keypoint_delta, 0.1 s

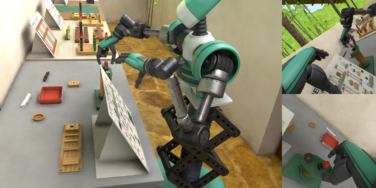R -142 494 1279, 0 100 0, -98 0 -20, 29, tips 15 17 125, 15 77 126, 6 44 74, -10 40 66, -21 39 59. L -16 419 979, -40 80 45, 53 60 -59, 96, tips 15 12 123, 21 -106 124, 4 -106 125, -13 -107 122, -28 -104 102. Base. Camera 1536, 3 46 89, 100 -7 0

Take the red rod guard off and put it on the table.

R500500500491500498509500502t500506500i500493500m500500500r500500500l500500499 L500500500 B500500500
